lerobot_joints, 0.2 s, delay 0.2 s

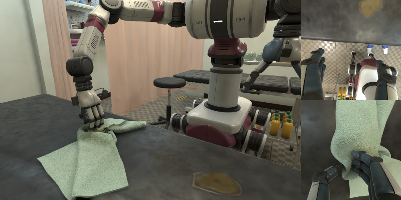R joints 123 33 31 71 -45 -39 -79, 678 -325 601, 0 14 -99, 0 99 14, 12, tips 0 -18 142, 23 9 145, 0 12 146, -23 8 145. L joints 159 45 31 138 92 52 -13, 453 235 775, 0 0 -100, 0 -100 0, 126, tips 0 76 145, 23 -74 147, 0 -74 147, -23 -74 147. Torso joints 74. Camera 1063 234 908, -77 -56 -30, -58 81 -1
{"right_j1.pos": 122.9, "right_j2.pos": 32.7, "right_j3.pos": 30.7, "right_j4.pos": 71.4, "right_j5.pos": -45.3, "right_j6.pos": -39.3, "right_j7.pos": -79.0, "right_grip.pos": 10, "right_thumb_x.pos": 0.0, "right_thumb_y.pos": -18.3, "right_thumb_z.pos": 141.7, "right_index_x.pos": 23.0, "right_index_y.pos": 9.0, "right_index_z.pos": 145.2, "right_middle_x.pos": 0.0, "right_middle_y.pos": 11.8, "right_middle_z.pos": 146.2, "right_ring_x.pos": -23.0, "right_ring_y.pos": 7.5, "right_ring_z.pos": 144.9, "left_j1.pos": 158.7, "left_j2.pos": 45.2, "left_j3.pos": 31.1, "left_j4.pos": 138.2, "left_j5.pos": 92.2, "left_j6.pos": 52.4, "left_j7.pos": -12.9, "left_grip.pos": 100, "left_thumb_x.pos": 0.0, "left_thumb_y.pos": 75.7, "left_thumb_z.pos": 144.9, "left_index_x.pos": 23.0, "left_index_y.pos": -74.1, "left_index_z.pos": 146.5, "left_middle_x.pos": 0.0, "left_middle_y.pos": -74.1, "left_middle_z.pos": 146.5, "left_ring_x.pos": -23.0, "left_ring_y.pos": -74.1, "left_ring_z.pos": 146.5, "t1.pos": 73.9}

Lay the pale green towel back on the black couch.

{"right_j1.pos": 123.0, "right_j2.pos": 32.7, "right_j3.pos": 30.6, "right_j4.pos": 71.5, "right_j5.pos": -45.4, "right_j6.pos": -39.3, "right_j7.pos": -78.9, "right_grip.pos": 34, "right_thumb_x.pos": 0.0, "right_thumb_y.pos": -30.4, "right_thumb_z.pos": 144.5, "right_index_x.pos": 23.0, "right_index_y.pos": 29.0, "right_index_z.pos": 146.7, "right_middle_x.pos": 0.0, "right_middle_y.pos": 29.8, "right_middle_z.pos": 146.2, "right_ring_x.pos": -23.0, "right_ring_y.pos": 29.3, "right_ring_z.pos": 146.3, "left_j1.pos": 158.7, "left_j2.pos": 45.2, "left_j3.pos": 31.1, "left_j4.pos": 138.2, "left_j5.pos": 92.1, "left_j6.pos": 52.4, "left_j7.pos": -12.9, "left_grip.pos": 100, "left_thumb_x.pos": 0.0, "left_thumb_y.pos": 75.8, "left_thumb_z.pos": 144.9, "left_index_x.pos": 23.0, "left_index_y.pos": -74.1, "left_index_z.pos": 146.5, "left_middle_x.pos": 0.0, "left_middle_y.pos": -74.1, "left_middle_z.pos": 146.5, "left_ring_x.pos": -23.0, "left_ring_y.pos": -74.1, "left_ring_z.pos": 146.5, "t1.pos": 73.9}
